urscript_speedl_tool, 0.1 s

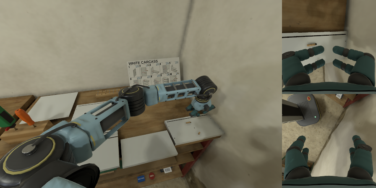R 356 364 12, 0 100 0, 77 0 63, 112, tips 19 -66 131, 19 66 131, -19 66 131, -19 -66 131. L 327 452 413, 29 94 20, 93 -32 17, 16, tips 19 15 107, 19 -18 107, -19 -17 107, -19 17 107. Base. Head 37 38. Camera 555, 0 61 79, 100 0 0

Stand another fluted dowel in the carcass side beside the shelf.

speedl(in_tool([0.000, 0.000, 0.000, 0.00, 0.00, 0.00]), a=5) # right
rq_move(0) # right
set_thumb([0.000, 0.000, 0.000]) # right
set_index([0.000, 0.000, 0.000]) # right
set_middle([0.000, 0.000, 0.000]) # right
set_ring([0.000, 0.000, 0.000]) # right
speedl(in_tool([-0.002, -0.044, 0.005, 0.17, -0.02, -0.90]), a=5) # left
rq_move(224) # left
set_thumb([0.000, 0.047, 0.029]) # left
set_index([0.000, -0.045, 0.047]) # left
set_middle([0.000, -0.057, 0.046]) # left
set_ring([0.000, 0.056, 0.046]) # left
set_base([0.000, 0.000, 0.00])
set_head([0.00, 0.00])
